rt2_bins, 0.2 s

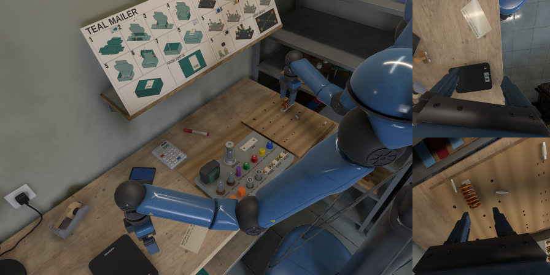R 480 -435 934, 0 1 -100, -92 40 0, 51. L 501 495 1046, 0 0 -100, -86 50 0, 94. Base. Camera 85 670 1880, 44 -52 -73, -80 -59 -7

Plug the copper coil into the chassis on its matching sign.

0 132 107 120 127 129 155 116 128 128 128 128 128 128 0 128 128 128
